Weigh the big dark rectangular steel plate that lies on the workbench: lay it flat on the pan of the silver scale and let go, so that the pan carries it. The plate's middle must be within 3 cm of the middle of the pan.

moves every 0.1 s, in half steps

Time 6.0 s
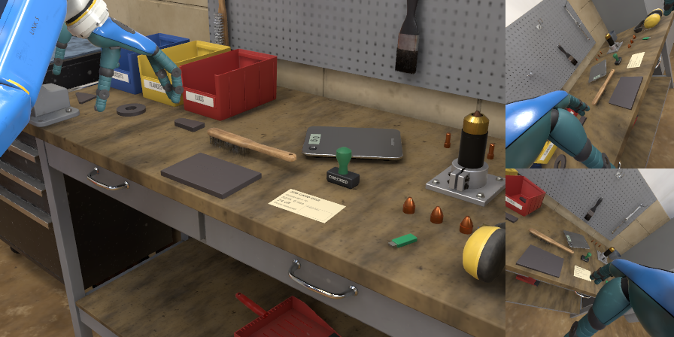C525 R454576478500600500592500539096t515488623i521606624m504606625e417566395 L415581547500600500408500461096t515512623i521394624m504394625e340567594

R497498500 L497498500
B502496504
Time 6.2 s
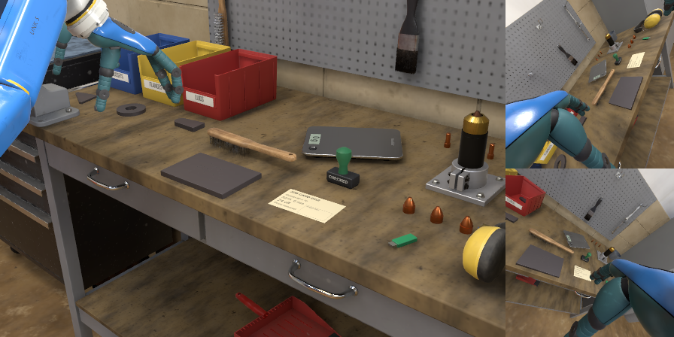C525 R454576478500600500592500539096t515488623i521606624m504606625e417566395 L415581547500600500408500461096t515512623i521394624m504394625e340567594

B508487515
B516473529
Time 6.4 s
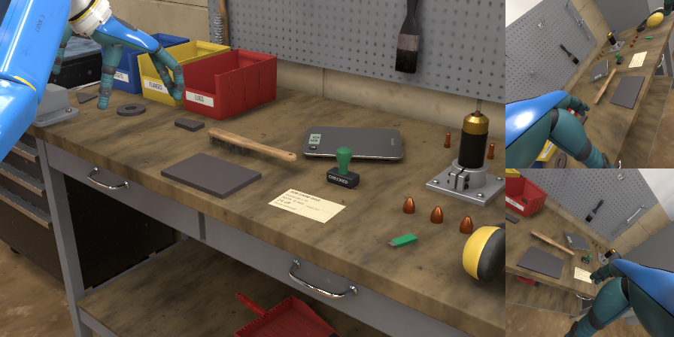C525 R455575481501600500591500542096t515488623i521606624m504606625e420566395 L414580549500600500409500458096t515512623i521394624m504394625e340567593

B523462542
B528453551
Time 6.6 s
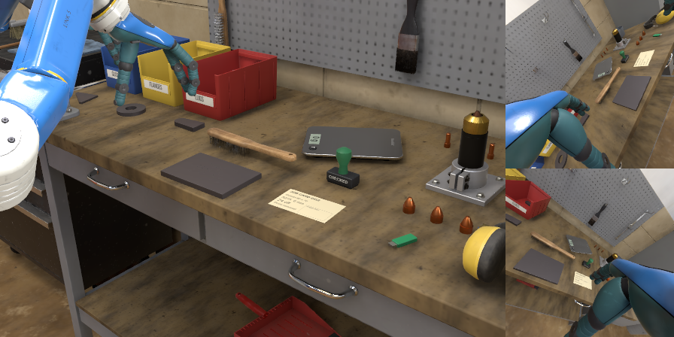C525 R462575484501600500588500548096t515488623i521606624m504606625e431566396 L417581549500600499412500452096t515512623i521394624m504394625e341567589

B532449556
L506496491 B533447558
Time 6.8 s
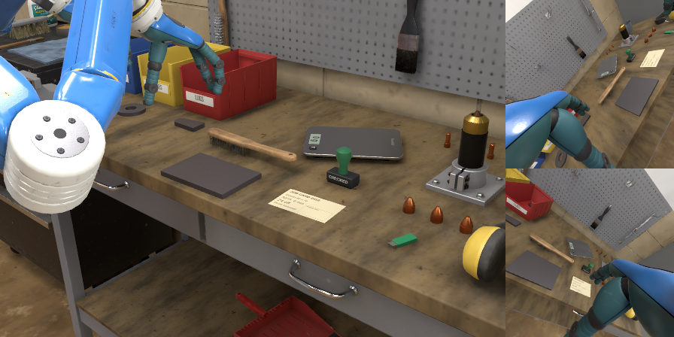C525 R473576486500600500584500555096t515488623i521606624m504606625e447566397 L423581548500600500416500445096t515512623i521394624m504394625e342567582

B530452554
B526459547
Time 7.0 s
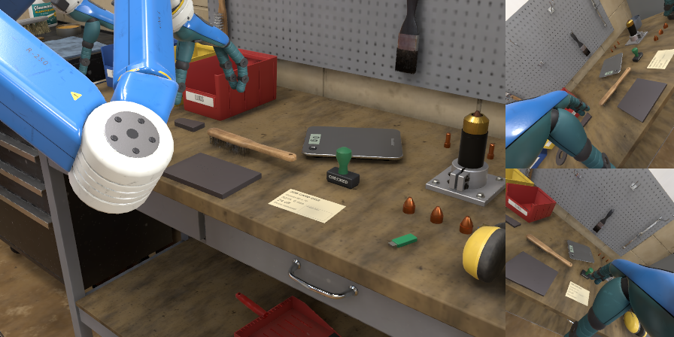C525 R483577490499600501579500561096t515488623i521606624m504606625e463566400 L428580547500600500421500439096t515512623i521394624m504394625e343567577

B519470535
B510484519
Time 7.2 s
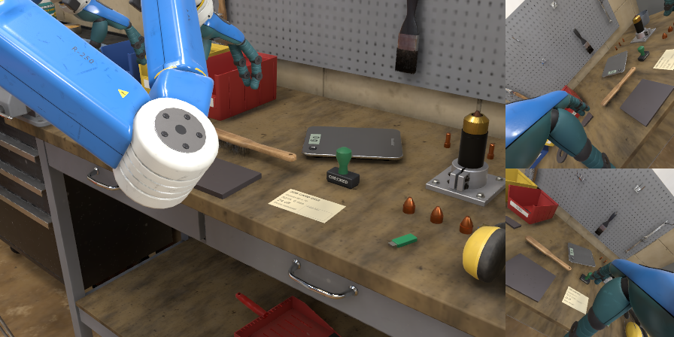C525 R487577493499600501577500564096t515488623i521606624m504606625e473566404 L430581548499600500423500436096t515512623i521394624m504394625e343567573

hold
hold
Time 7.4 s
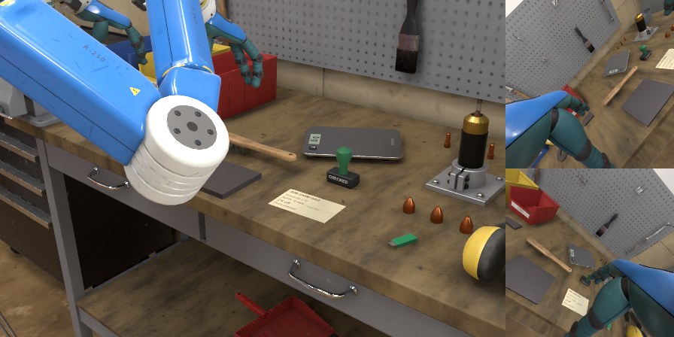C525 R487577495499600500576500565096t515488623i521606624m504606625e476566406 L429581549499600500424500435096t515512623i521394624m504394625e342567573

hold
hold
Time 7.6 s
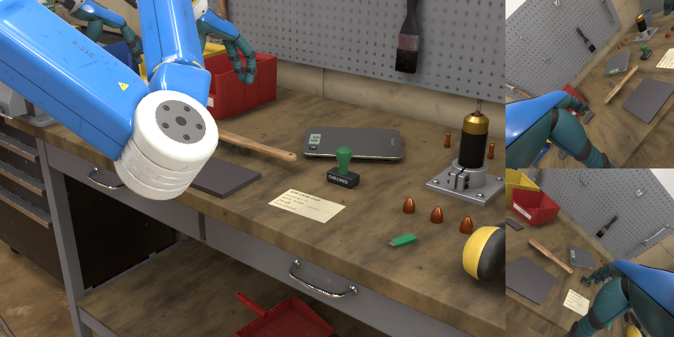C525 R485576496500600500576500565096t515488623i521606624m504606625e475566406 L427580550500600500424500435096t515512623i521394624m504394625e342567573

hold
hold
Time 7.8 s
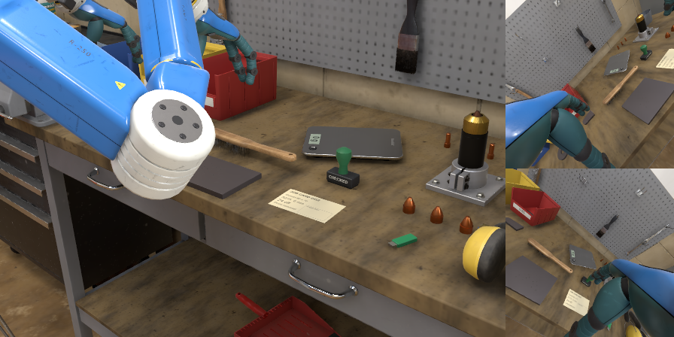C525 R485576495500600500576500565096t515488623i521606624m504606625e475566405 L428581550500600500424500435096t515512623i521394624m504394625e343567573

hold
hold
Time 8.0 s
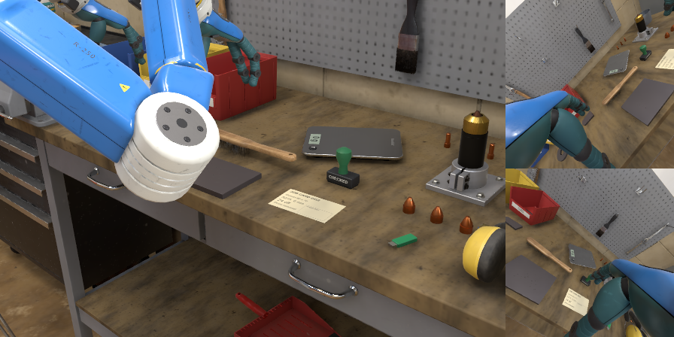C525 R486576495500600500576500565096t515488623i521606624m504606625e475566404 L429581550500600500424500435096t515512623i521394624m504394625e344567572

R494494499
hold
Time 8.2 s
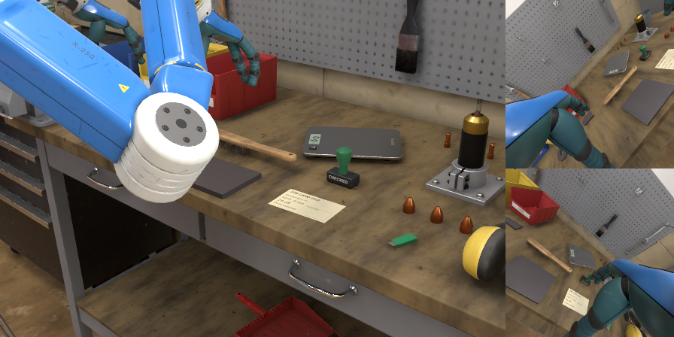C525 R486576494500600500576500565096t515488623i521606624m504606625e475566404 L429581549500600500424500435096t515512623i521394624m504394625e344567572

R497500502500502500500t500505501i500495501m500494500 L498500501t500495501i500505501m500506500
R500516507501508504500t500512501i500488501m500488500 L507514500496492501500t500489501i500512501m500512500
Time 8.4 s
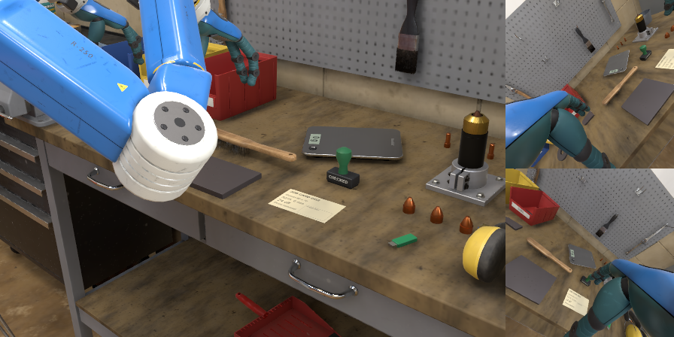C525 R486576495500600500577500564096t515491624i521602625m504603625e475566405 L429581550500600500424500435096t515509624i521398625m504397625e344567572

R505532514500514510500i500486501m500488500 L516528498490482500500t500488501i500514501m500512500
R507542520500520513500t500509500i500492500m500494500 L525538497486472501500t500491500i500508500m500506500
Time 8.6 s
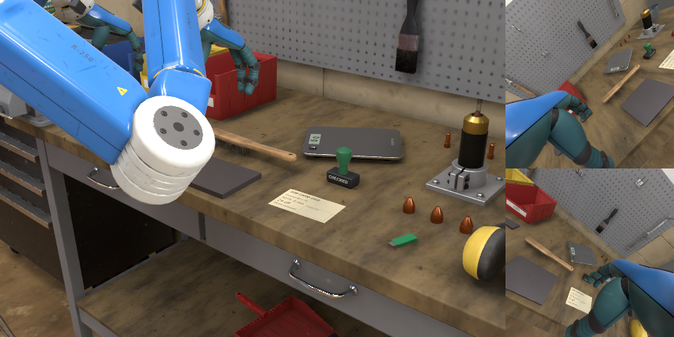C525 R487580497495600500580504560079t515499624i521593626m504595625e474568406 L431585549500600495429497429080t515501624i521407626m504405625e345569571

R509544526499526516500t500508501i500497500m500498500 L529542496483468500500t500492501i500503501m500502500
R509546528497528517500t500504500i500498500m500495500 L532542496483466500500t500496500i500502500m500505500
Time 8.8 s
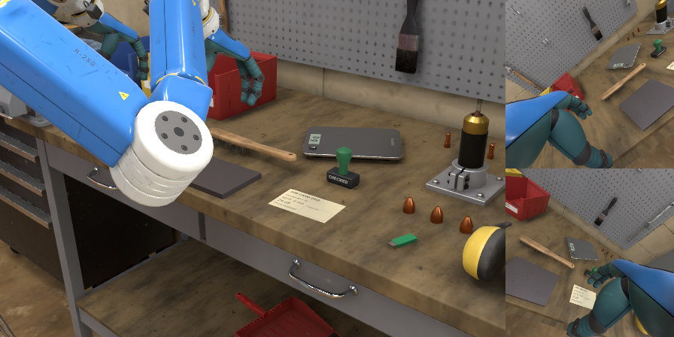C525 R487585499489599501585509551075t515503625i521592626m504594625e473570409 L434589549500599489438492422075t515497625i521408626m504406625e348572568

R509542528499528516500t500508500i500495500m500497500 L530538497483466500500t500492500i500505500m500504500
R506538525499528516500t500500499i500498500m500496500 L529534499483464500500t500485500i500511500m500506500
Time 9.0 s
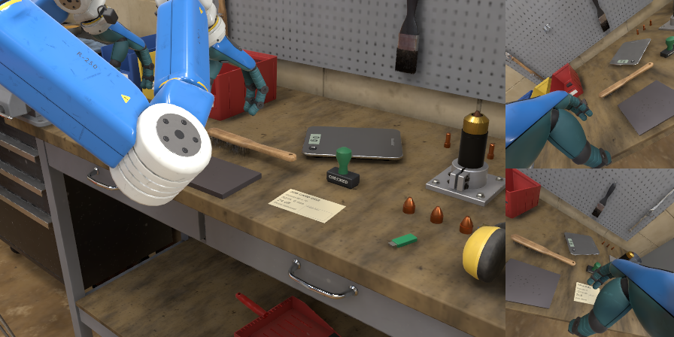C525 R488589502485599501588513545070t515505625i521590626m504591625e472573414 L437592548501599485445488417070t515495625i521411626m504409625e351575565

R507538522500528517500t500505500i500496500m500498500 L526534498483464500500t500499500i500499500m500501500
R507534522500528517500t500497500i500501500m500499500 L526532498483466500500t500505500i500497500
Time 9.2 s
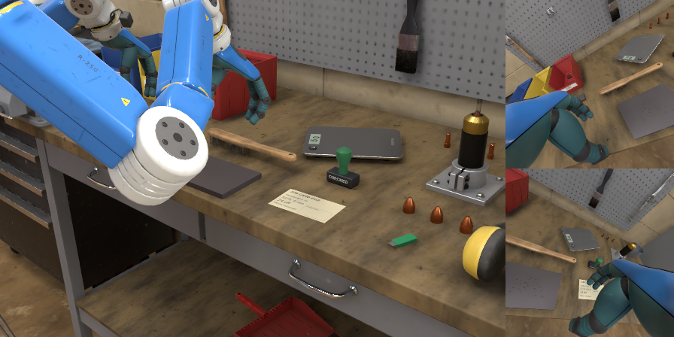C525 R489593504479598502591519536068t515506624i521588626m504590625e470575417 L440596548503598479456482412059t515487625i521416626m504411625e354578561

R507534522499528516500 L526530498483466500500
R507532522499528516500 L524530499483466500500
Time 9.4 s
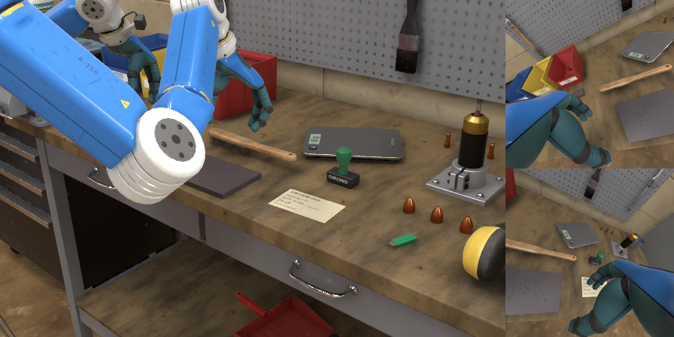C525 R490598507472596505593526525069t515505624i521589626m504590625e469576421 L443600548507596472470475408069t515494625i521411626m504410625e357580558

R507534520499528516500i500501500 L523530501483464500500
R506532518499528516500 L520528500483464500500
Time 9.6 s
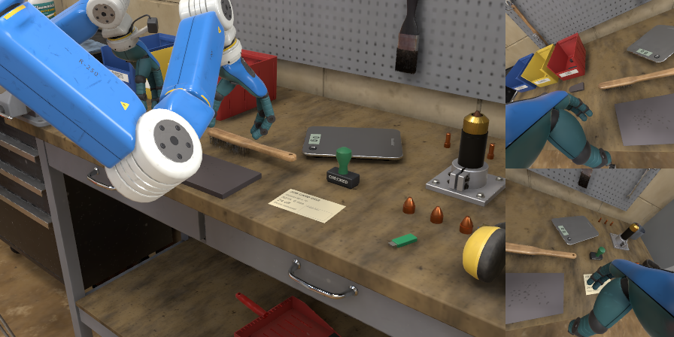C525 R490601510467594508594531515070t515505624i521589626m504590625e468578424 L446603548510594467482469407070t515495625i521411626m504410625e359582554

R505530516499528516500 L520528500483466500500e521510475
R505530516500528517500 L519528499483466500500e521508477
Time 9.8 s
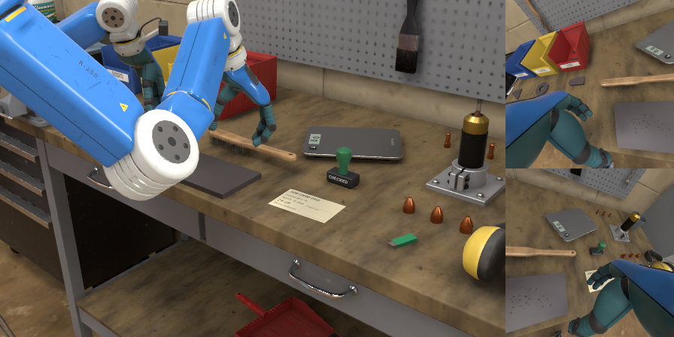C525 R491604511462592511593537506070t515504624i521589626m504590625e466579427 L448606548514592462493463407070t515495625i521411626m504410625e361583551

R505530516500528517500 L518526501483466500500
R505530516499528516500 L516526501483466500500
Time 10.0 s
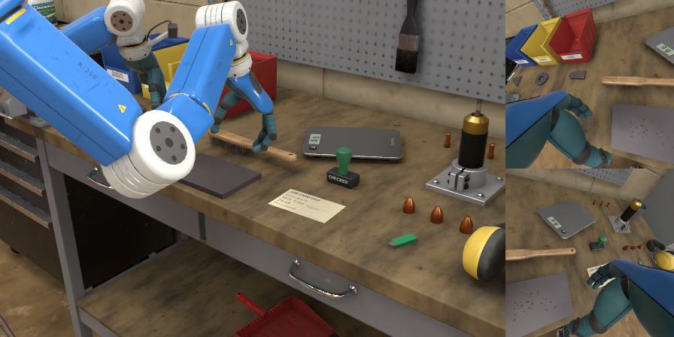C525 R491608513458590514590543497070t515504624i521589626m504590625e465580430 L451609548518589458504457410070t515495625i521411626m504410625e363584549

R503528515499528516500 L516526501483466500500
R501530512499528516500 L513526500483464500500
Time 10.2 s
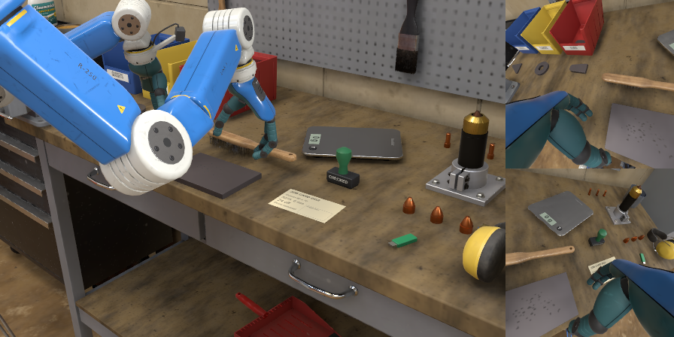C525 R492611515454587518587548488070t515504624i521589626m504590625e463580433 L453612548524586455516451414070t515495625i521411626m504410625e365585546

R502530509499528516500 L511526502483466500500e512504486
R503530508499528516500 L510526503483466500500e509498498
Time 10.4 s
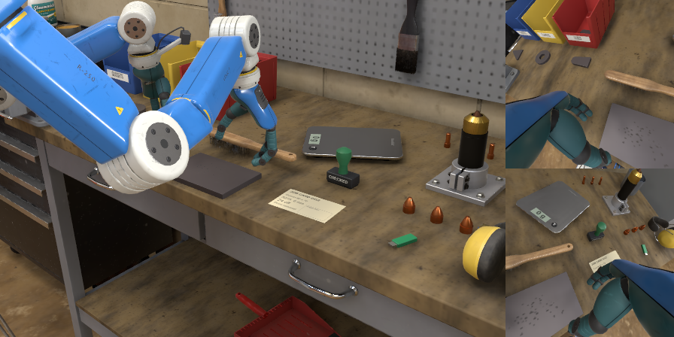C525 R492614516451584523582553479070t515504624i521589626m504590625e462581435 L454615548529583453526446420070t515495625i521411626m504410625e366586544

R503528510500528517500 L510526503483466500500e508494507
R502524509500528517500 L507522502483464500500e506494508
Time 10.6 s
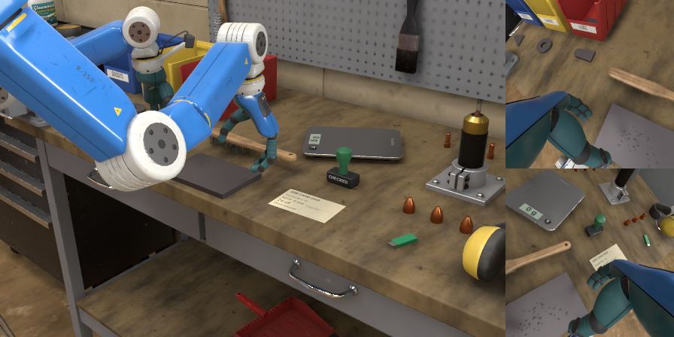C525 R492617518448581528576558471070t515504624i521589626m504590625e461582438 L456618548535581452535441427070t515495625i521411626m504410625e367585544

R500522507499528516500 L505520504483464500500e503494510
R501516504499528516500 L505514504483466500500e503494508
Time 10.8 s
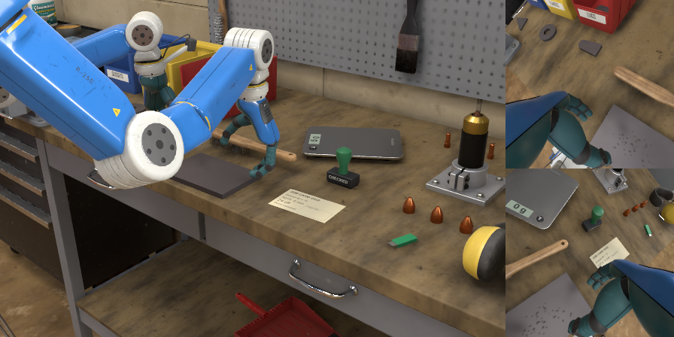C525 R493620519447578532569562464070t515504624i521589626m504590625e459582440 L457620549541578452544437436070t515495625i521411626m504410625e367585545

R502512503499528516500 L502510503483468500500e503496500
R501508502498524514500 L501508502486472501500e502496503
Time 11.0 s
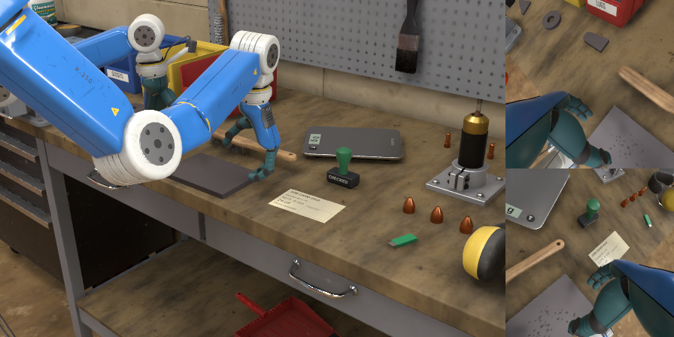C525 R493621519446575537562566457070t515504624i521589626m504590625e459582441 L457621549546575452551434445070t515495625i521411626m504410625e367585545

R498506501498518511500 L501506502487476500500e500496510
L500502503493486500500
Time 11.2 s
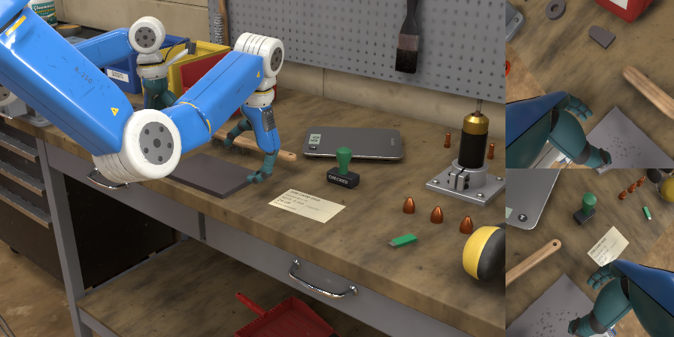C525 R493622519445573540557568453070t515504624i521589626m504590625e458582443 L458622549549573453555432452070t515495625i521411626m504410625e367584546

R498498501501504502500
hold
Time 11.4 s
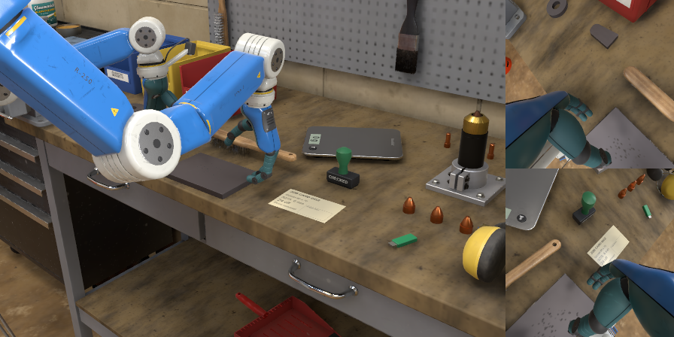C525 R493622520445573541556568453070t515504624i521589626m504590625e458582443 L458622550549573453556432453070t515495625i521411626m504410625e367584547

hold
R498498497
hold
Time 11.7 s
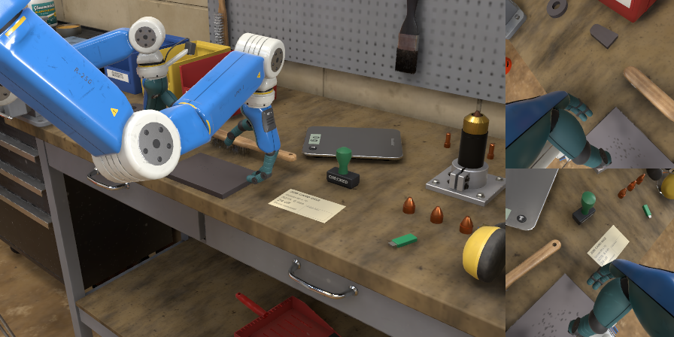C525 R493622520445573541556568453070t515504624i521589626m504590625e458582443 L458622550549573453556432453070t515495625i521411626m504410625e367584547

L499496498
R498494497 L498494497
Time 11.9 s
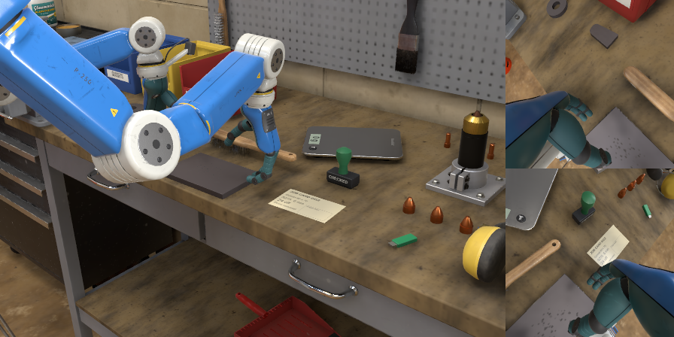C525 R493622519445573541556568453070t515504624i521589626m504590625e458582443 L458622549549573453556432453070t515495625i521411626m504410625e367584547

hold
hold
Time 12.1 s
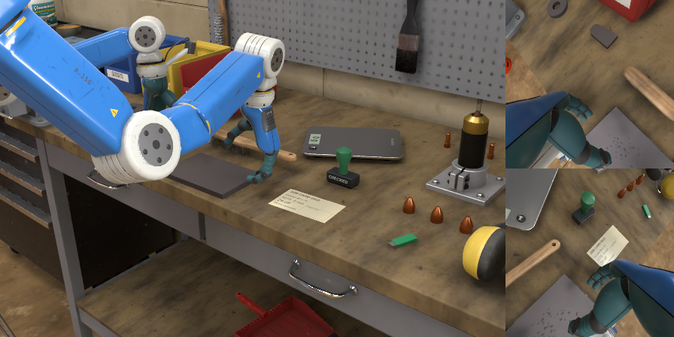C525 R493621519445573541556568453070t515504624i521589626m504590625e458582442 L458621549549573453556432453070t515495625i521411626m504410625e367584547

hold
R497500500 L499500498
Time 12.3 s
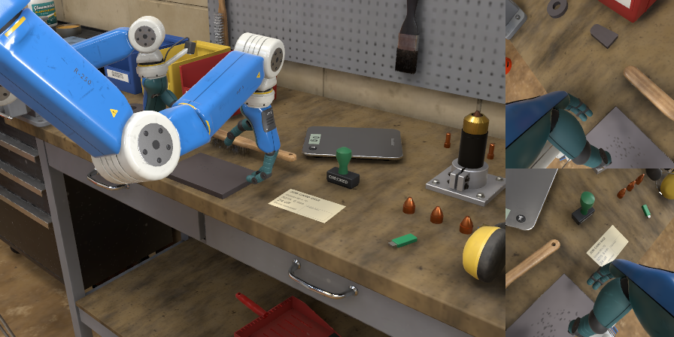C525 R493621519445573541556568453070t515504624i521589626m504590625e458582442 L457621549549573453556432453070t515495625i521411626m504410625e367584547

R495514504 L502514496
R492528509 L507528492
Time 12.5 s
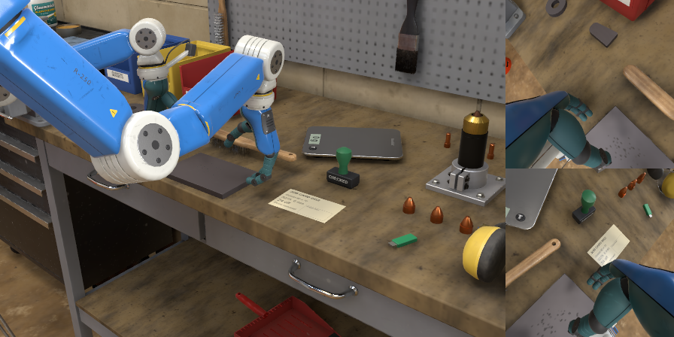C525 R493623520445573541556568453070t515504624i521589626m504590625e458582443 L458623549549573453556432453070t515495625i521411626m504410625e367584546

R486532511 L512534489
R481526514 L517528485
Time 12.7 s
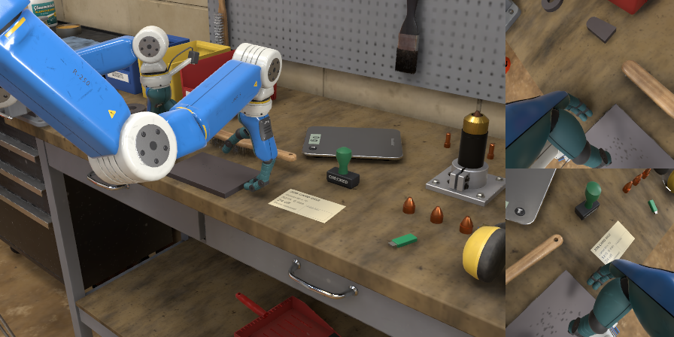C525 R491627521445573541556568453070t515504624i521589626m504590625e457583443 L460627548549573453556432453070t515495625i521411626m504410625e368585545

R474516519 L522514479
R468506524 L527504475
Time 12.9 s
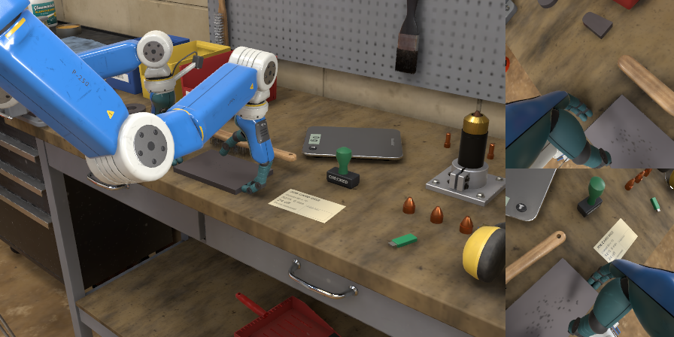C525 R490628522446574541557567453072t515504624i521591625m504591625e456583444 L462628546549573453556432452070t515495625i521411626m504410625e370585544

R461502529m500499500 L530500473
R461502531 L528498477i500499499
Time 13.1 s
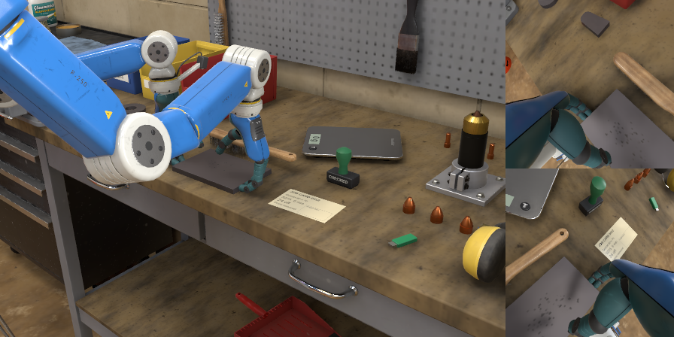C525 R488628523447575540557567452074t515504624i521594625m504594625e455584445 L464628544549574454557433452072t515495625i521409625m504408625e372584543

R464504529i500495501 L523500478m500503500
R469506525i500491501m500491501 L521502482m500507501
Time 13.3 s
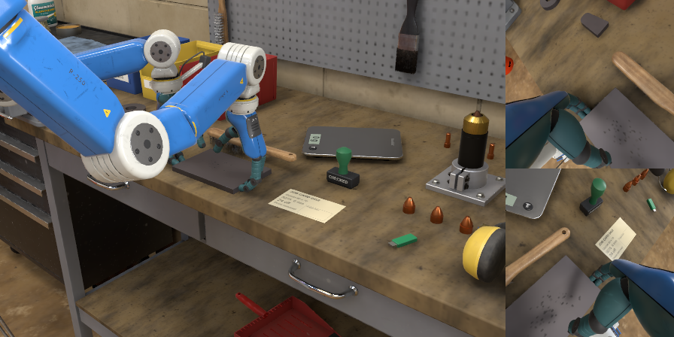C525 R487627524449576539559565451080t515504624i521600624m504600624e454584446 L465628543548576455558434451078t515495625i521403624m504403624e374583542

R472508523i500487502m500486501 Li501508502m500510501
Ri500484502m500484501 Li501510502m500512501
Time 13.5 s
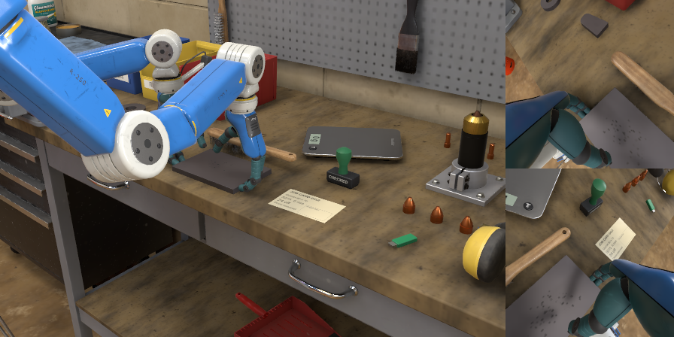C525 R487627525449577539559564451081t515504624i521600624m504600624e454584447 L465628543547576455558435451079t515496625i520403624m504402624e375583542

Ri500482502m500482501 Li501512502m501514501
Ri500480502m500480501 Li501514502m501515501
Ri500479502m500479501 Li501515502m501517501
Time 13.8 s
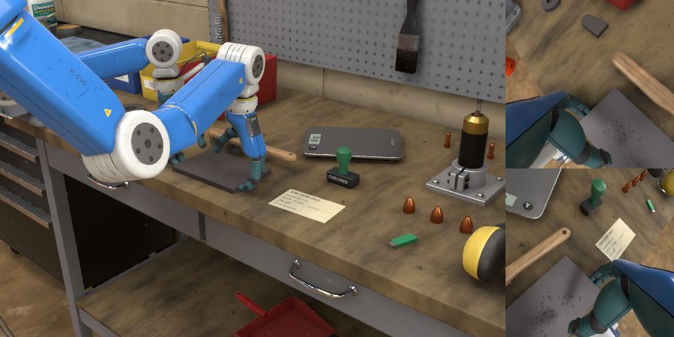C525 R487627524449577539559564450080t515504624i521599624m504599624e454583447 L465628543547576456558436451078t515496625i521403624m504403625e375583542

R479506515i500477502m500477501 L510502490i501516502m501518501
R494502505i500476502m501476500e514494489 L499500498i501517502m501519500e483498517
